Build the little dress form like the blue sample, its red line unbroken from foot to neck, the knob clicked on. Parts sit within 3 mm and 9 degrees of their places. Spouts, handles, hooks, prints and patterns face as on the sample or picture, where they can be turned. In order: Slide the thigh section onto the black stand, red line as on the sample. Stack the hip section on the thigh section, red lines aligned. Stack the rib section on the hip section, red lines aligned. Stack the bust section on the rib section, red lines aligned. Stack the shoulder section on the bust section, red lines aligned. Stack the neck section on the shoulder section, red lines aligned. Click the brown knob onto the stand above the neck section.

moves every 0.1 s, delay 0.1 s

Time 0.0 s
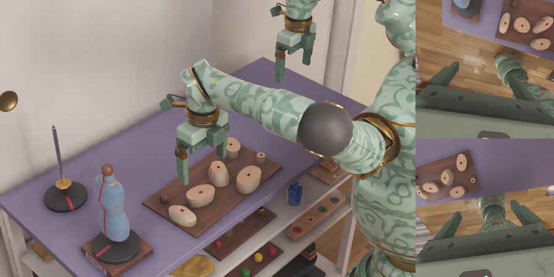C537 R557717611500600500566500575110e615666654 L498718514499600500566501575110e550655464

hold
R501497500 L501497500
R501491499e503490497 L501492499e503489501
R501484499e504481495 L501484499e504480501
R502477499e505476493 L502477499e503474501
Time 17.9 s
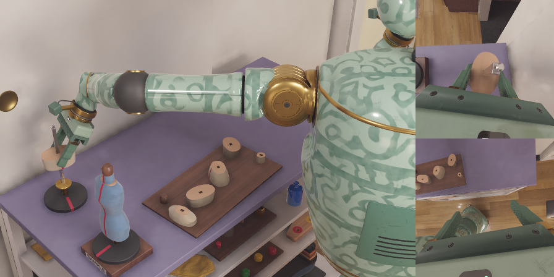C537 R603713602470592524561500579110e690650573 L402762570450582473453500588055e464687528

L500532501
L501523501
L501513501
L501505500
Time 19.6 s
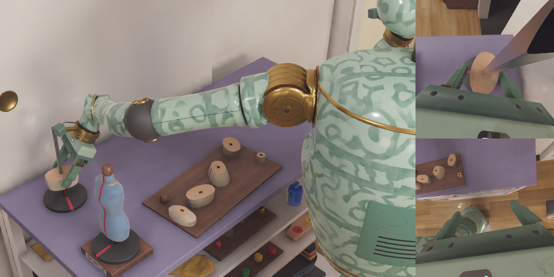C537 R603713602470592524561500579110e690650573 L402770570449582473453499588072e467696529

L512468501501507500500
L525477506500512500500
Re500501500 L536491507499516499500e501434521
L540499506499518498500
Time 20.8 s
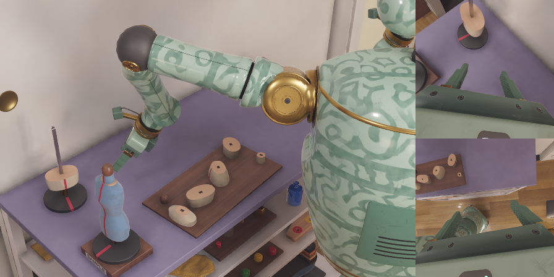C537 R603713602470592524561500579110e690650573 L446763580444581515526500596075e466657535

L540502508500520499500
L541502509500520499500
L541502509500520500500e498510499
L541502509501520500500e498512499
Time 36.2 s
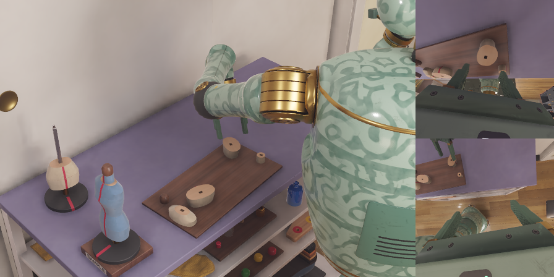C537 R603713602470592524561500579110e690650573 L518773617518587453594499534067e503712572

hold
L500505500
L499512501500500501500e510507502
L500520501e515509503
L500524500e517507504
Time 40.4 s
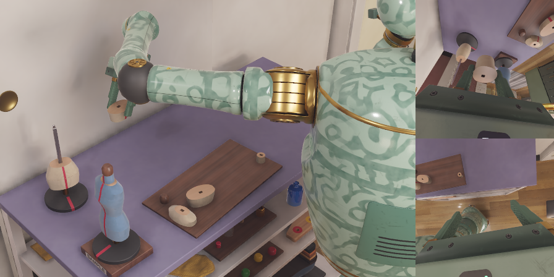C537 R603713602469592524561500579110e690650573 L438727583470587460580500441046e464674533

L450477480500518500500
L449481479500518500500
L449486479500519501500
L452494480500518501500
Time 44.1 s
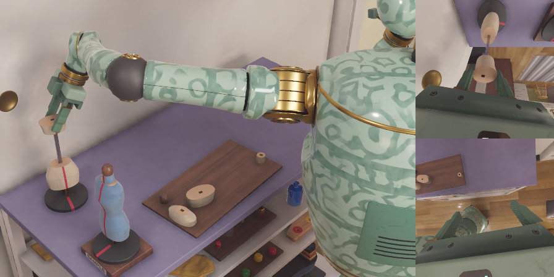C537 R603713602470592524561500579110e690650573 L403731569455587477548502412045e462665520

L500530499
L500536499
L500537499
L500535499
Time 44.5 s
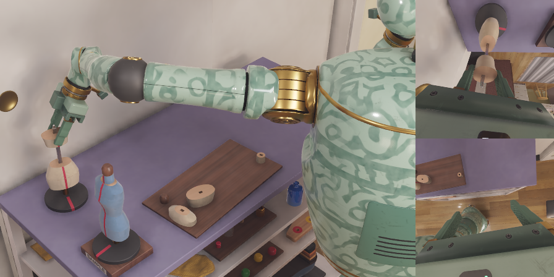C537 R603713602470592524561500579110e690650573 L403743569455587477548501412045e462670525

L500531499
L500522499
L500513499
L500505499
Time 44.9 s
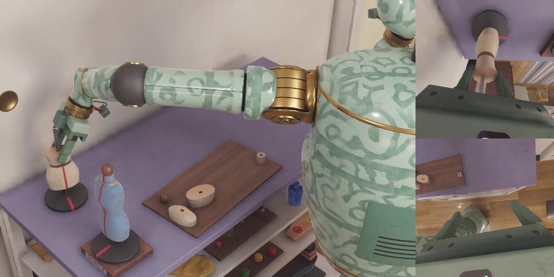C537 R603713602470592524561500579110e690650573 L403755569455587477548501412045e463674528

hold
hold
L500500499500500500522
hold
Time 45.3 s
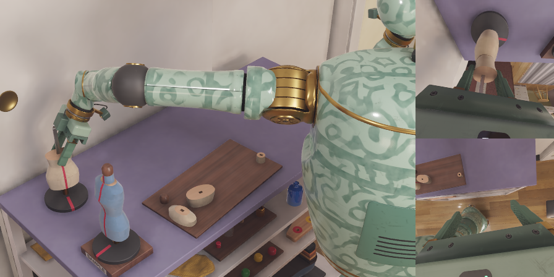C537 R603713602470592524561500579110e690650573 L403755569455587477548501412048e463674528

hold
hold
L501499500
hold
hold
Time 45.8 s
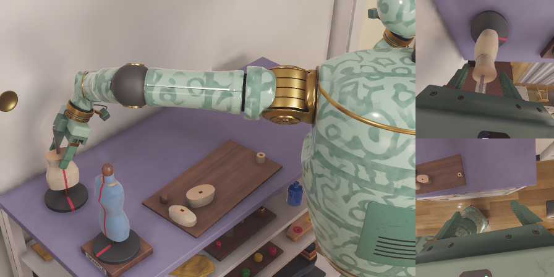C537 R603713602470592524561500579110e690650573 L403755569455586477548501412067e463674528

hold
L504495502
L511490505
L522482509500500499500
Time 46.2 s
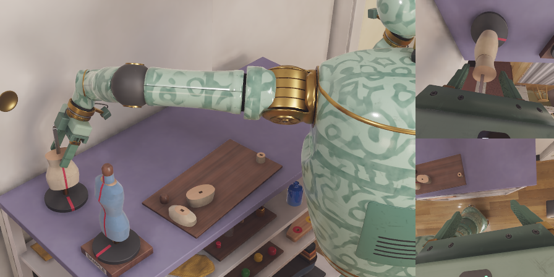C537 R603713602470592524561500579110e690650573 L405754570455587477548501412067e463673527

L532478512501500498500
L544484509503500494500
L553494504505499491503
L558505499506499487500
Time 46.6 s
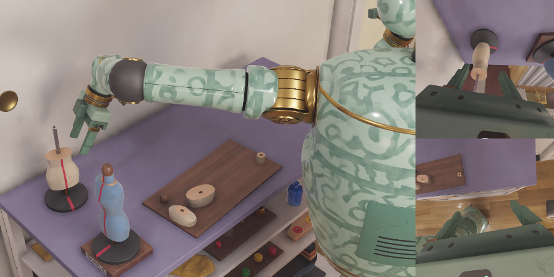C537 R603713602470592524561500579110e690650573 L422747574461590481548502412070e462667522

L560513495507499485500e500488484
L560517493508499484500e500492484
L560517493508499483500
L560516493508499483500
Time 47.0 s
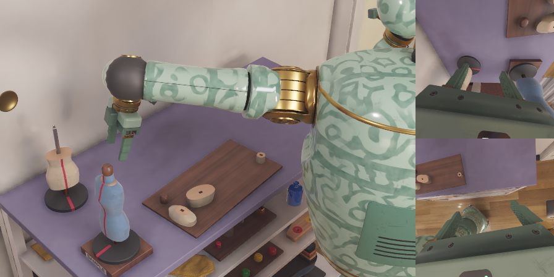C537 R603713602470592524561500579110e690650573 L447754572481598492549502413070e462662516

L559516493508499484503
L560516493508499484500
L559516493508499484500
L559517493508499484500
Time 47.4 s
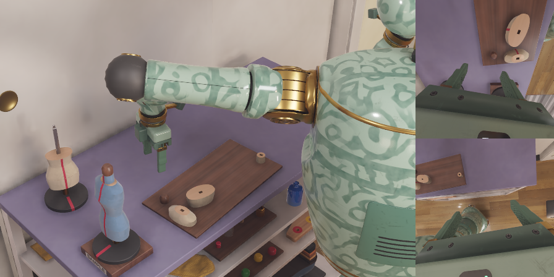C537 R603713602470592524561500579110e690650573 L471761570503600503550502413073e463660513

L558518493508499484500
L552522494507499486500
L542524495506499489500
L526522496504500493500
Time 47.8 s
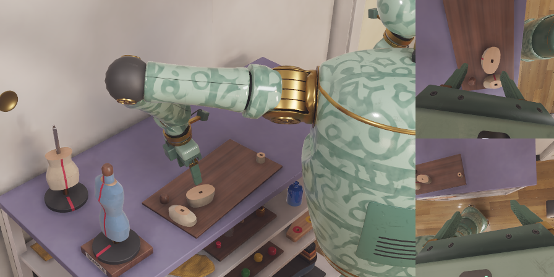C537 R603713602470592524561500579110e690650573 L492770569521597514551501414073e462664515

L512516498502500496500
L504509499
hold
hold
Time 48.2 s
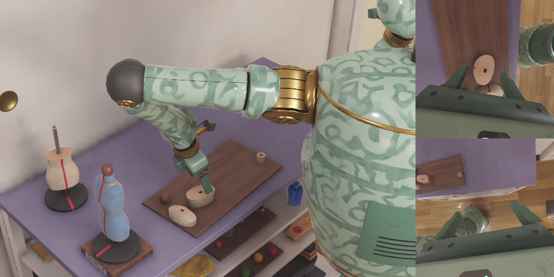C537 R603713602470592524561500579110e690650573 L495774568524596516551501414073e462667518

hold
L499505500
L499512501
L499520501
L499524500
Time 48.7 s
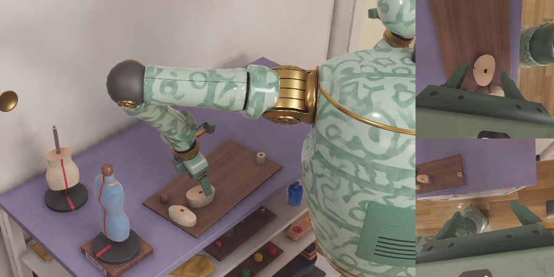C537 R603713602470592524561500579110e690650573 L495778568524596516551501414073e462670521

L500522499
L500515499
L500508499
hold
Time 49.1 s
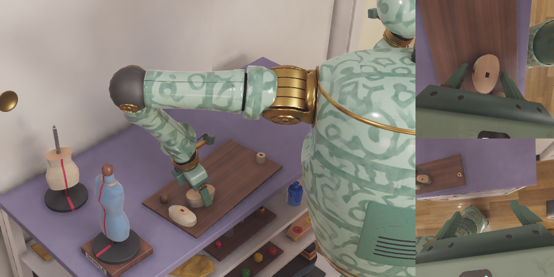C537 R603713602470592524561500579110e690650573 L495786568524596516551501414073e462674524

hold
L500499500500500500460
L500499500500500500460
L500499500500500500460
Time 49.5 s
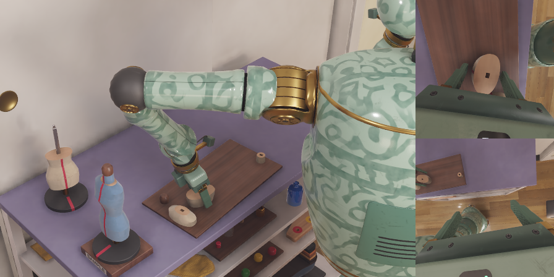C537 R603713602470592524561500579110e690650573 L495786568524596516551501414058e462674524

L500500500500500500490
L500500500500500500490
L500499500500500500490
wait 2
L501500499
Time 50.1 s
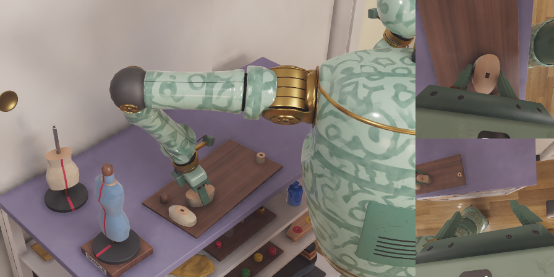C537 R603713602470592524561500579110e690650573 L495786568524596516551501414053e462674524

hold
hold
hold
L500493500501500500508
L499484500
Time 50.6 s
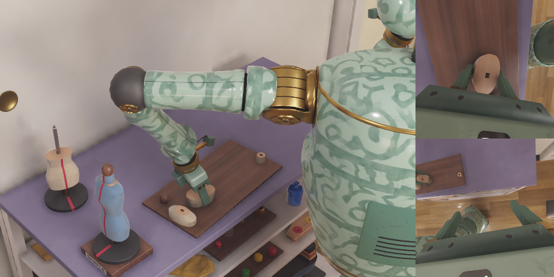C537 R603713602470592524561500579110e690650573 L495786568524596516551501414053e462674524

L498471500500499500500e498483481
L497462500500497500508e499477475
L494464501500493500500
L488472501499488500500
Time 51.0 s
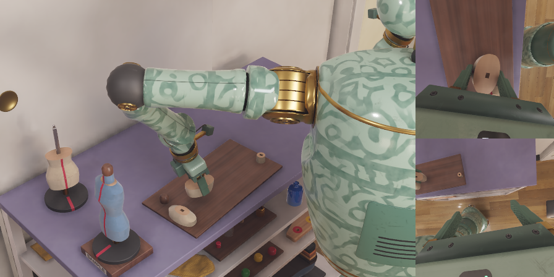C537 R603713602470592524561500579110e690650573 L493772568523596517556502417054e462665515

L483479501499484500500
L481483501500481500500
L480485501500480500500
L480485501500480500500
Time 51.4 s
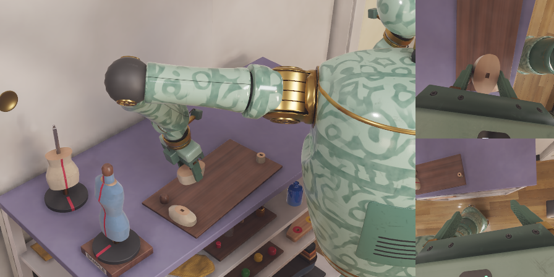C537 R603713602470592524561500579110e690651573 L487765569519596522573501432054e463659509

L479485501500480500500
L479485501500480500500
L479485502500480500500
L479485501500480500500e504493490
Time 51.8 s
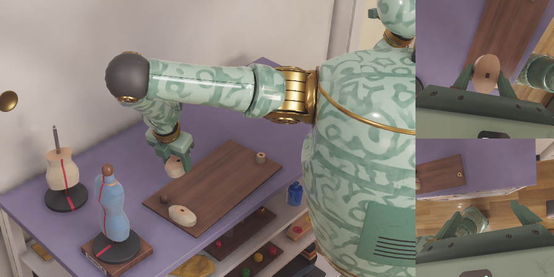C537 R603713602470592524561500579110e690651573 L478759569512596526590501456054e465654504

L479486500500480500500e504493489
L480486501500480500500e503492491
L480485501500480500500e503492493
L479485501500480500500
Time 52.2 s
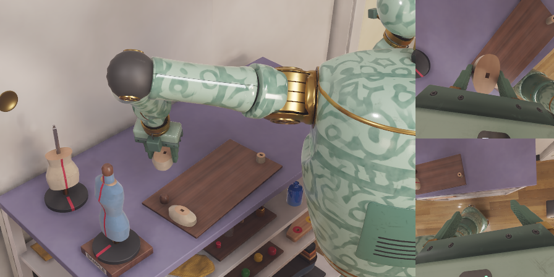C537 R603713602470592524561500579110e690650573 L468752569503596529599501488054e466650500

L479485500500480500500
L479485501500480500500
L479485501500480500500
L480485500500480500500
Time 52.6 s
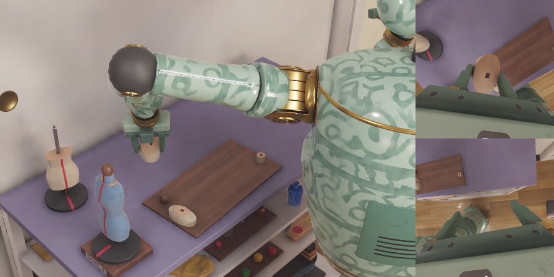C537 R603713602470592524561500579110e690650573 L460746570496596529599500514054e468647499

L480485500500480500500
L479485500500481500500
L479486501500481500500
L479485501500480501500e502495502
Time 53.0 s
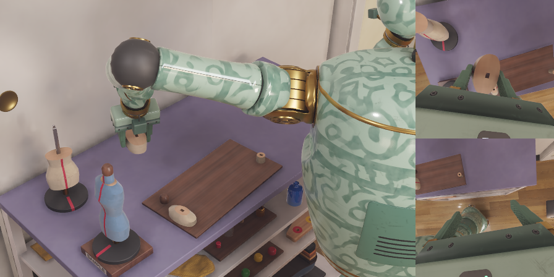C537 R603713602470592524561500579110e690650573 L450739570487596526589500545054e469643499

L480485500499480501500
L479485500500480500500
L479485500500480500500
L479485500500480500500
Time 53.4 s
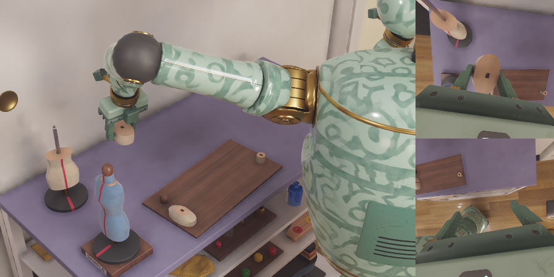C537 R603713602470592524561500579110e690650573 L443734570481596522575500566054e470641500

L480485500500480500500
L480485500500480500500
L480485500500480501500
L480485500500480501500
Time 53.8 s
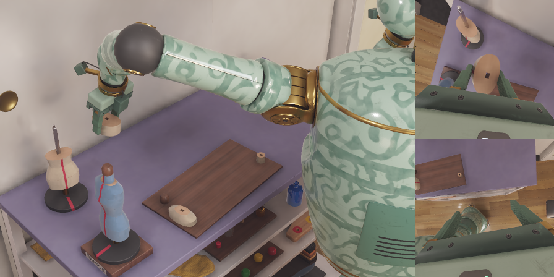C537 R603713602470592524561499579110e690650573 L434727570476596515552500585054e470638504

L479486500500480500500
L479487500500480500500
L480489500500480501500
L480491499500480501500
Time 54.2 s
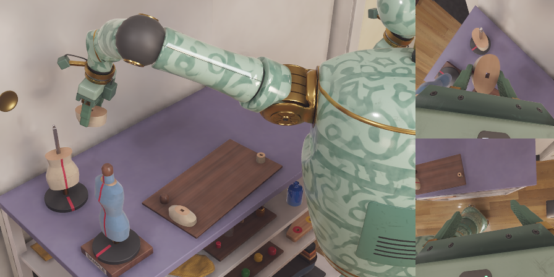C537 R603713602470592524561499579110e690650573 L426722570472596508525499597054e470636509

L480494499500480500500
L480497500500480500500
L479499500500481501500
L479500500500481501500
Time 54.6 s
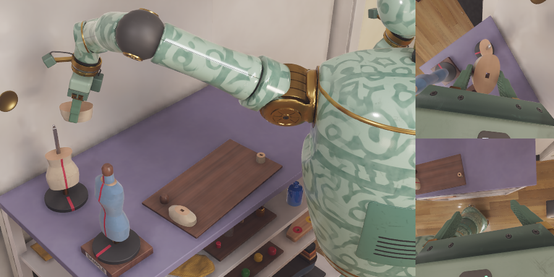C537 R603713602470592524561499579110e690650573 L416720570471596498492500600054e469639516

L480500499500480501500
L481501499500480501500
L481501500500482501500
L483503500500484501500
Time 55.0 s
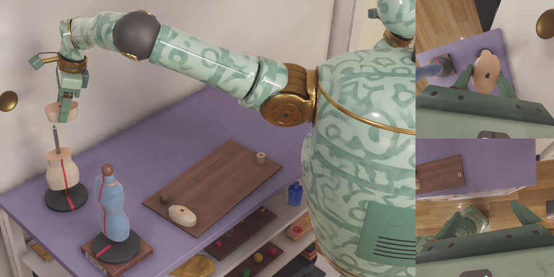C537 R603713602470592524561500579110e690650573 L409720570472596491467499594054e467644523

L488506500500488500500
L494509499500493500500
L498506499
hold
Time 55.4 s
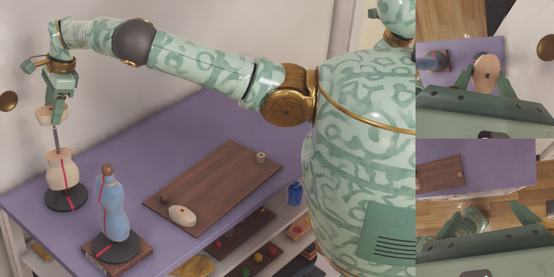C537 R603713602470592524561500579110e690650573 L404723570474596487453500588054e466649527

hold
hold
L500503500501500501490
L501506500
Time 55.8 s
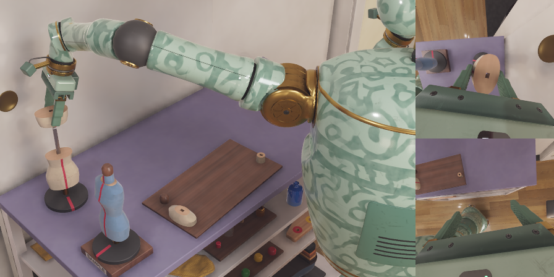C537 R603713602470592524561500579110e690650573 L404724570474596487453499588053e466649526

L501507500
L501507500
L500507500
L500507499
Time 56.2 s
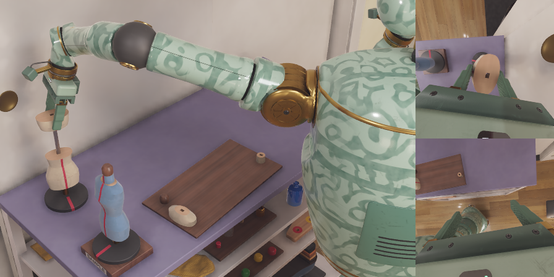C537 R603713602470592524561500579110e690650573 L404727570473596488453498588053e465650526

L500507499
L501506500
L501503500
hold
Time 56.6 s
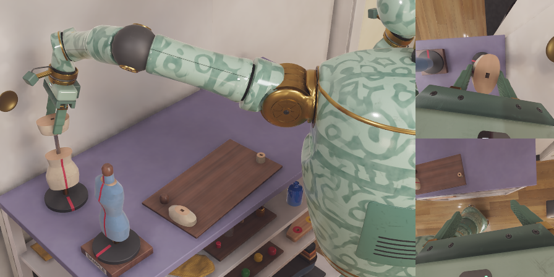C537 R603713602470592524561500579110e690650573 L404730570473596488453498588053e465652527

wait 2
L500505500
L500512500
L500522499
L500529499
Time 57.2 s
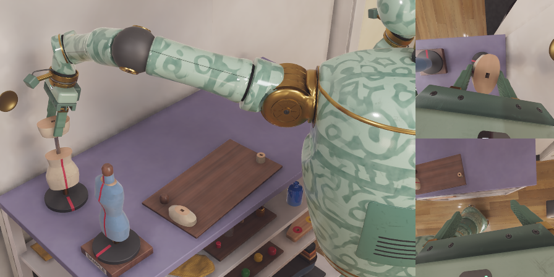C537 R603713602470592524561500579110e690650573 L404733570473596488453498588053e464655527

L501533500
L500530500
L500522499
L500513499
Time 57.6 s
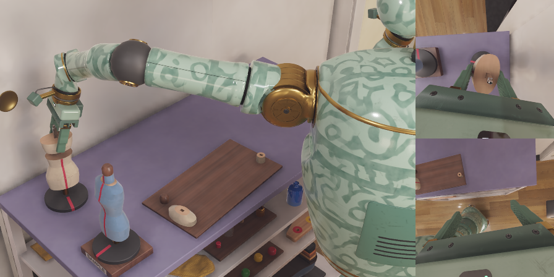C537 R603713602470592524561500579110e690650573 L404747570473596487453499588053e463664528

L501505500
hold
hold
hold
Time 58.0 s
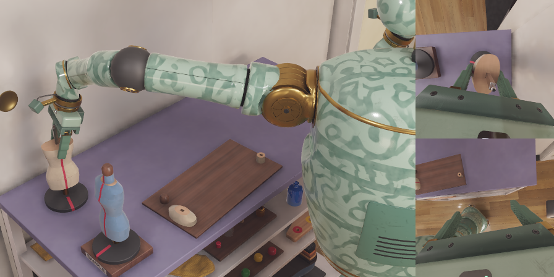C537 R603713602470592524561500579110e690650573 L404749570473596488453498588053e463665528

L500500499500500500522
hold
hold
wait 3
L504493502
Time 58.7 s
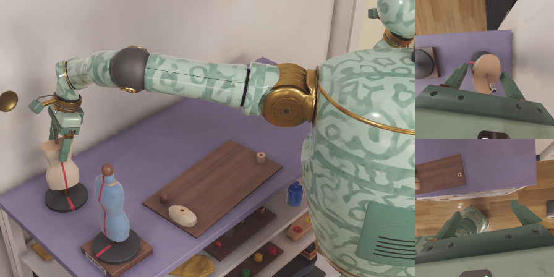C537 R603713602470592524561500579110e690650573 L404749569473596488453498588075e463665528

L509487504
L519480505501503499500
L529478504501506498500
L537488498501511497500
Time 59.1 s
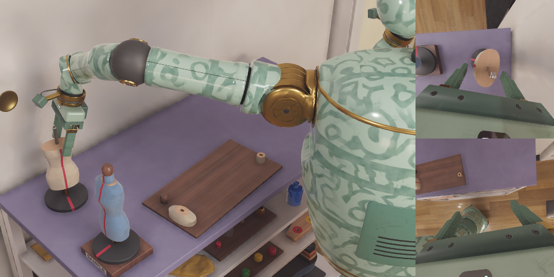C537 R603713602470592524561500579110e690650573 L410743572473596489456498590075e465654527

L542502492501515496497
L543512487501518495500
L543516486501519494500
L544518486500520494500e502492487
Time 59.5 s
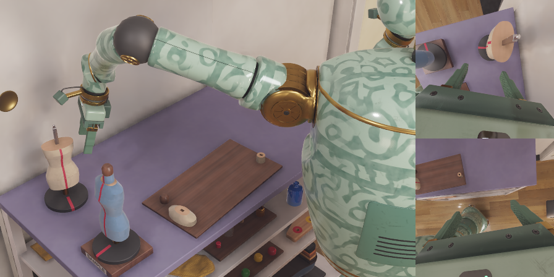C537 R603713602470592524561500579110e690650573 L427744568476597496477498597072e467643522

L544518486500520494500
L543518486500519494500
L543518486499519494500
L543518486499519495500
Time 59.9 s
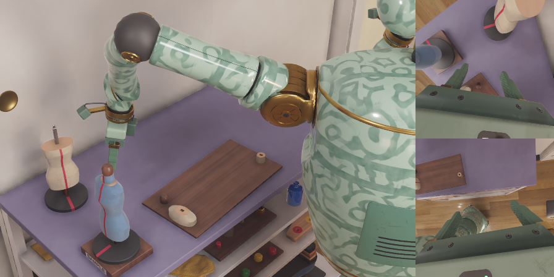C537 R603713602470592524561500579110e690651573 L447753562484599502509499600072e468642519

L543517486499519495497
L543517486499519495497
L543517486498520495500
L543518485497520495500
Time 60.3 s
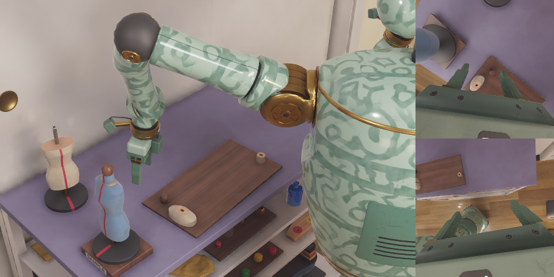C537 R603713602470592524561500579110e690651573 L465761557491600504537500593069e467643520

L542520486497519495500
L539524487498517496500
L533526489498514496500
L521523493499509498500
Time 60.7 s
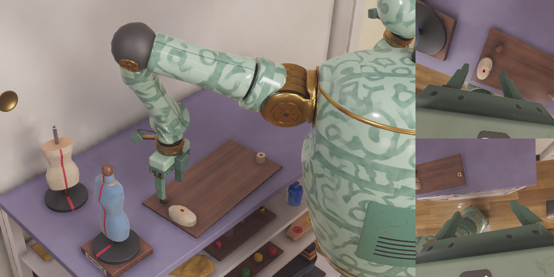C537 R603713602470592524561500579110e690651573 L480769552497600502557500582069e464652522

L509518496499504499500
L502509499
hold
L500500500
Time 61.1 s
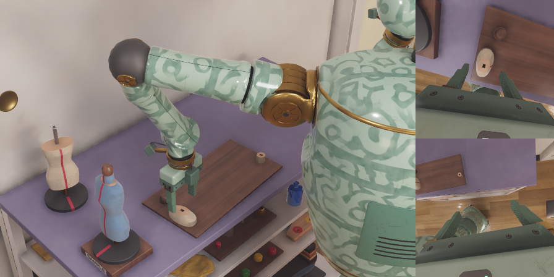C537 R603713602470592524561500579110e690651573 L483776551499600500562500579069e463658523

hold
hold
hold
hold
L500505499
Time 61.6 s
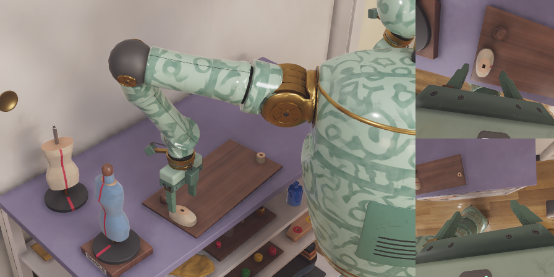C537 R603713602470592524561500579110e690651573 L483776551499600500562500579069e463658523

L501512499
L501520499
L500524499
L500521499
